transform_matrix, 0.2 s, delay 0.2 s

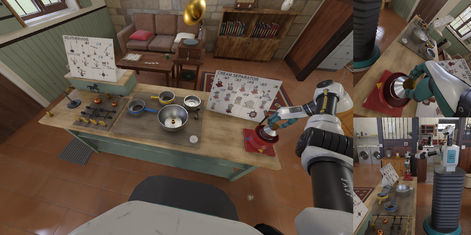R 518 -456 192, -1 0 -100, 15 99 0, 28, tips 14 24 125, 24 68 126, 6 67 126, -10 40 66, -21 39 60. Base. Camera 74 7 731, 61 11 -79, 17 -99 -1
matrix: -0.989 0.149 -0.007 0.518 0.149 0.989 0.001 -0.456 0.007 0.000 -1.000 0.192; gripper: 0.028; thumb: 0.014 0.024 0.125; index: 0.024 0.068 0.126; middle: 0.006 0.067 0.126; ring: -0.010 0.040 0.066; little: -0.021 0.039 0.060
base: 0.000 0.000 0.000

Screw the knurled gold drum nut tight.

matrix: -0.935 0.355 -0.006 0.518 0.355 0.935 -0.005 -0.457 0.004 -0.007 -1.000 0.192; gripper: 0.009; thumb: 0.020 0.065 0.107; index: 0.021 0.050 0.119; middle: 0.005 0.048 0.117; ring: -0.010 0.040 0.063; little: -0.020 0.039 0.057
